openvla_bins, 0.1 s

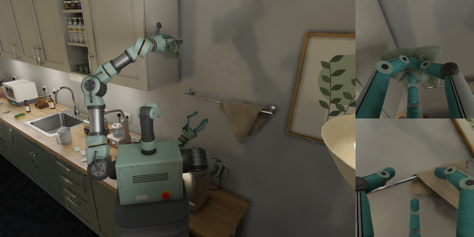R 142 0 1412, 66 -75 8, 75 66 4, 75, tips 0 -45 147, 39 23 147, -39 22 147. L -50 -411 1258, 49 -38 79, 84 -5 -54, 5, tips 0 9 144, 8 3 141, -8 -10 144. Camera 1241, -1 -92 -40

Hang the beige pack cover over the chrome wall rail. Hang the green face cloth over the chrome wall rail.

119 114 126 134 116 126 135 128 128 128 128 128 128 128 128 128 128 129 129 127 130 126 20 128 128 128 128 128 128 128 128 128
